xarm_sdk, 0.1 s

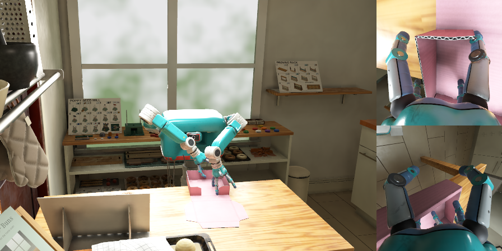R 359 44 55, 7 63 -78, 75 48 46, 96, tips 0 -55 123, 54 0 123, 0 54 124, -57 0 123. L 547 87 31, 1 33 -94, 69 -69 -23, 126, tips 0 74 123, 73 0 123, 0 -73 123, -74 0 123. Base. Camera 2333 -434 891, -95 17 -27, 17 99 2
right.set_servo_cartesian([358.5, 44.5, 54.7, 149.6, -25.8, 136.7])
right.set_gripper_position(645)
right.move_thumb(0.0, -54.8, 123.4)
right.move_index(54.5, 0.0, 123.3)
right.move_middle(0.0, 54.2, 123.6)
right.move_ring(-56.9, 0.0, 122.6)
left.set_servo_cartesian([547.3, 87.3, 30.9, -166.1, -13.7, 41.6])
left.set_gripper_position(850)
left.move_thumb(0.0, 73.8, 123.2)
left.move_index(72.8, 0.0, 122.9)
left.move_middle(0.0, -73.1, 122.9)
left.move_ring(-73.7, 0.0, 122.7)
base.move(0.0, 0.0, 0.0)

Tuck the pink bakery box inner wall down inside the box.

right.set_servo_cartesian([347.3, 28.3, 51.7, 137.4, -23.7, 156.4])
right.set_gripper_position(648)
right.move_thumb(0.0, -55.1, 123.4)
right.move_index(54.8, 0.0, 123.3)
right.move_ring(-43.6, 0.0, 122.7)
left.set_servo_cartesian([548.4, 91.6, 17.2, -163.9, -15.5, 41.2])
left.move_thumb(0.0, 75.9, 122.1)
left.move_index(72.7, 0.0, 123.0)
left.move_ring(-51.7, 0.0, 128.5)
base.move(0.1, 0.0, 0.0)
